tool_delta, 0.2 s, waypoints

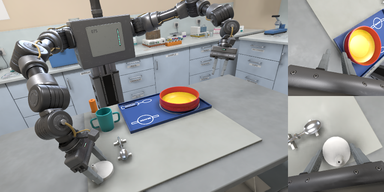R -193 438 379, 41 91 3, 7 0 -100, 73. L 328 299 769, -33 87 -37, -89 -16 42, 30. Base. Camera 466, -5 45 89, 99 11 0

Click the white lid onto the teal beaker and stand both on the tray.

R510489478496500508498 L500500500 B500500500
